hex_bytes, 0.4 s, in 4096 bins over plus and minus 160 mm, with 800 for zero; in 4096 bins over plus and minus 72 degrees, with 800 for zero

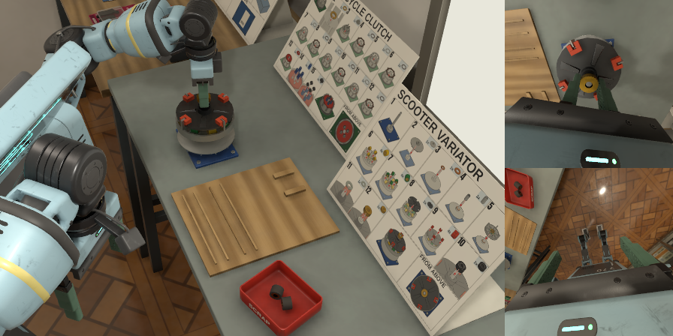R -213 743 542, 0 100 0, -34 0 -94, 110. L -112 959 1207, 0 100 0, -9 0 100, 30. Base. Camera 1946, 0 70 71, 100 0 0

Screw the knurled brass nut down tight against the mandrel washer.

80080080080080080000080080080080180170B96B800800800
